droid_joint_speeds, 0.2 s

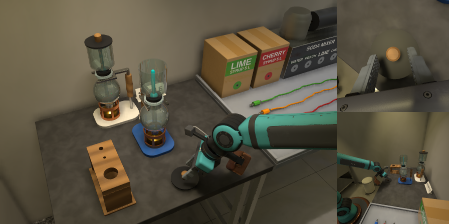R joints -14 -13 131 13 35 156, 564 157 56, 42 24 -88, 49 -87 0, 44. Camera 201 623 811, 53 -54 -66, -71 -70 0

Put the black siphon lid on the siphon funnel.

[-0.02, 0.10, 0.03, 0.03, -0.13, -0.03, 0.60]
